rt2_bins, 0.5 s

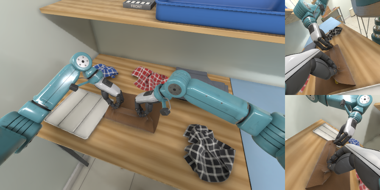R 457 53 854, -15 2 -99, 38 93 -3, 0, tips 16 45 123, 23 55 125, 3 53 124. L 483 195 855, -14 3 -99, -5 100 3, 0, tips 15 -46 122, 21 -59 125, 4 -56 123. Base. Head 9 49. Camera 160 12 1323, 65 10 -75, 15 -99 0

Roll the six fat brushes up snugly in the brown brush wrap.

0 133 127 125 128 128 128 255 128 128 128 128 128 128 128 128 128 133 127 124 128 128 128 255 128 128 128 128 128 128 128 128 128 128 128 128 128 128
